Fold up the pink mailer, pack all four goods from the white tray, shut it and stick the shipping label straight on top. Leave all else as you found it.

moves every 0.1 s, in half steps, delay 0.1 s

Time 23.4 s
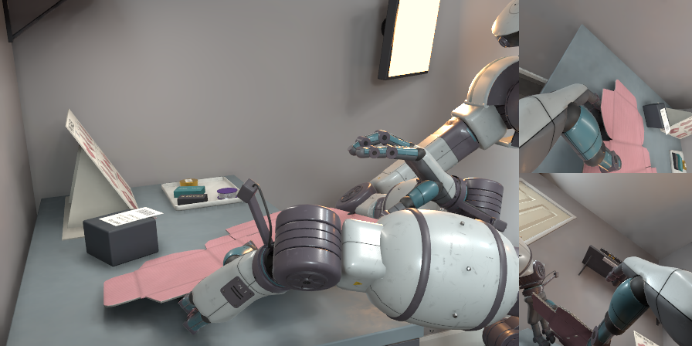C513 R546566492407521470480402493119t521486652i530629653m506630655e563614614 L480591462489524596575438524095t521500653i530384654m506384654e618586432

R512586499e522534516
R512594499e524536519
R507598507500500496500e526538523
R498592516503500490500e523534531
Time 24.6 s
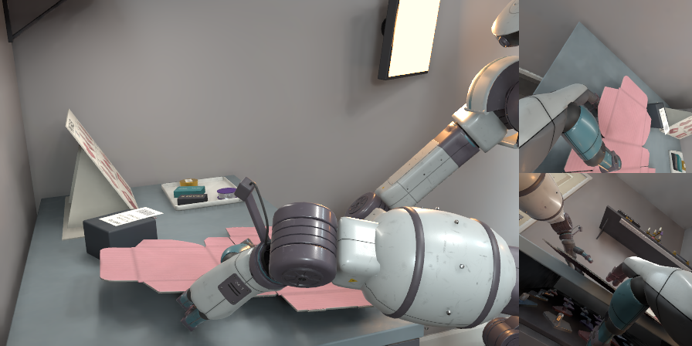C513 R535614506419552474451415484119t521486652i530629653m506630655e572627638 L479591464489524596575438524095t521500653i530384654m506384654e618586433

R498534500e508508503
hold
Ri500493503m500492502 L498502500
Ri500491503m500491502
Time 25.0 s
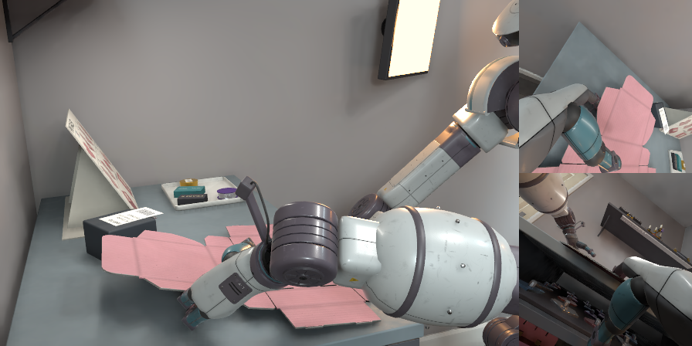C513 R535620506418551474451414484119t521486652i530636651m506637653e574629639 L480591464489524596575438524095t521500653i530385654m506384654e618586433

Ri500490504m500489502 L498500500
Ri500489504m499488502 L485484505498504504500i500500501
Ri500488504m499487502 L471462511497510506500
Ri500487504m500486502 L486438517493512511500
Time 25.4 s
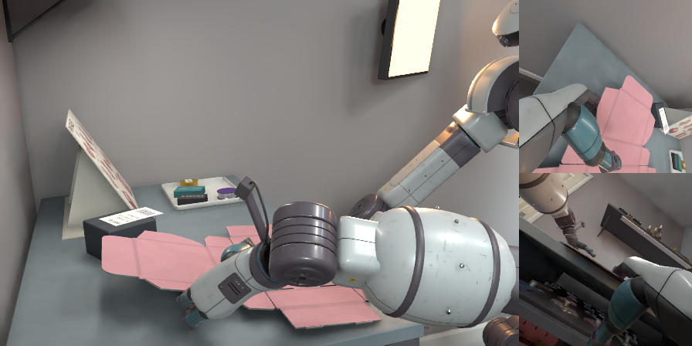C513 R535620506418551474452414484119t521486652i530635651m506636653e574629639 L479590464490524596576439523095t521500653i530385655m506384654e617586434

Ri500486504m500485503 L522424518488510517500
Ri500485505m500484503 L557420516484510520500i500501500e546482459
Ri500485505m500484503 L573426517482516520500
Ri501484505m501483503 L581442518482522518500
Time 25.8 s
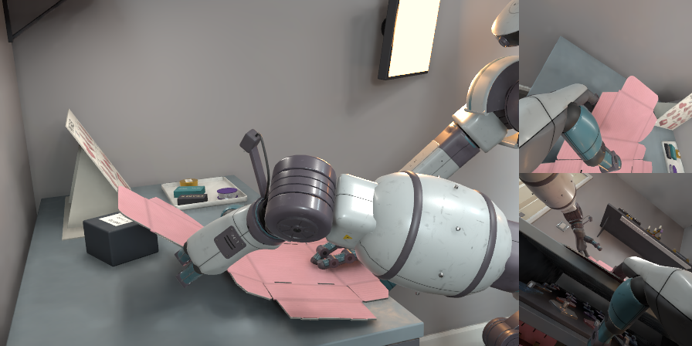C513 R534619506418550473452414484119t521486652i529634652m505635653e574629639 L482575467494531595583449522096t521500653i530383655m506384654e618581431

Ri501484505m501483503 L583458519482526518500i500504500
Ri501484505m501482503 L587472517484526518500
Ri500484504m500482502 L591482517486526519500i500504500e560500468
Ri500484504m500482502 L593496518486528521500m500502500e566502468
